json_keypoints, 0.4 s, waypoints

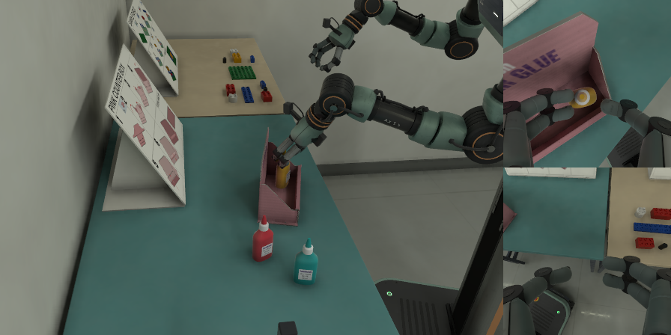R 501 -251 1025, 54 30 -78, 48 -88 -1, 36, tips 0 -27 129, 12 26 131, -12 26 130. L 534 158 933, 42 -26 -87, -49 -87 2, 31, tips 0 25 130, 12 -23 131, -12 -23 131. Base. Camera 445 1146 1525, 15 -83 -53, -98 -20 3
{"right": {"points": [435.7, -287.0, 1119.4, 487.5, -226.0, 1025.8, 514.1, -275.0, 1025.2], "thumb": [0.0, -26.8, 129.1], "index": [11.5, 25.9, 130.6], "middle": [-11.5, 26.2, 130.3]}, "left": {"points": [483.4, 188.6, 1037.8, 521.0, 135.6, 933.7, 546.2, 179.9, 932.8], "thumb": [0.0, 24.7, 129.8], "index": [11.5, -23.4, 130.8], "middle": [-11.5, -23.3, 130.9]}, "base": [0.0, 0.0, 0.000]}

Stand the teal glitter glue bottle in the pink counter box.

{"right": {"points": [435.2, -286.6, 1119.7, 486.9, -225.4, 1026.1, 513.7, -274.6, 1025.5], "thumb": [0.0, -26.4, 129.1], "index": [11.5, 25.6, 130.4], "middle": [-11.5, 25.5, 130.3]}, "left": {"points": [467.6, 206.7, 1072.7, 504.3, 151.6, 968.8, 531.8, 200.0, 967.8], "thumb": [0.0, 26.9, 129.3], "index": [11.5, -25.0, 130.8], "middle": [-11.5, -25.4, 130.5]}, "base": [0.7, 0.3, 0.000]}
